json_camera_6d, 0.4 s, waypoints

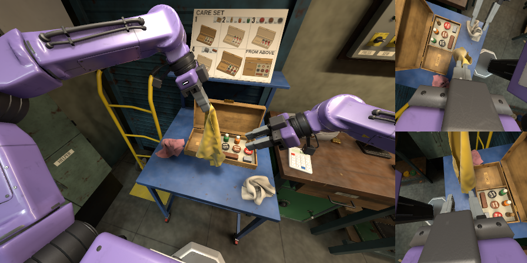R 173 31 433, -72 34 60, 24 -69 68, 36. L 26 -78 414, 46 68 58, -12 69 -71, 2. Base. Camera 1412, 0 -72 -69
{"right": {"position": [0.173, 0.031, 0.433], "rotation": [-0.647, -0.640, -0.415, 0.243, -0.689, 0.683], "gripper": 0.036}, "left": {"position": [0.026, -0.078, 0.414], "rotation": [0.879, -0.258, -0.401, -0.122, 0.691, -0.712], "gripper": 0.002}, "base": [0.000, 0.000, 0.000]}

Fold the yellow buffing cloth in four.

{"right": {"position": [0.194, 0.066, 0.451], "rotation": [-0.476, -0.733, -0.486, 0.348, -0.665, 0.661], "gripper": 0.036}, "left": {"position": [0.029, -0.076, 0.408], "rotation": [0.944, -0.113, -0.311, -0.152, 0.685, -0.712], "gripper": 0.000}, "base": [0.000, 0.000, 0.000]}
